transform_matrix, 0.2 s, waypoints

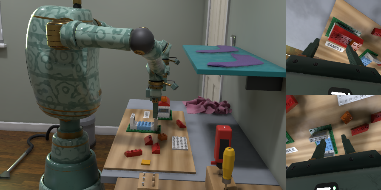R 413 -56 108, 1 1 -100, -3 -100 -1, 46. L 439 271 159, 0 1 -100, 24 -97 -1, 78. Base. Camera 433 -1426 551, -6 97 -25, 100 6 2
right matrix: 1.000 -0.028 0.012 0.413 -0.028 -1.000 0.005 -0.056 0.011 -0.006 -1.000 0.108; gripper: 0.046
left matrix: 0.972 0.237 0.003 0.439 0.237 -0.971 0.012 0.271 0.006 -0.011 -1.000 0.159; gripper: 0.078
base: 0.000 0.000 0.000

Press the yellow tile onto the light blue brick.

right matrix: 1.000 -0.031 0.007 0.408 -0.031 -1.000 0.004 -0.111 0.007 -0.004 -1.000 0.104
left matrix: 0.972 0.237 0.003 0.440 0.237 -0.971 0.014 0.271 0.006 -0.012 -1.000 0.159
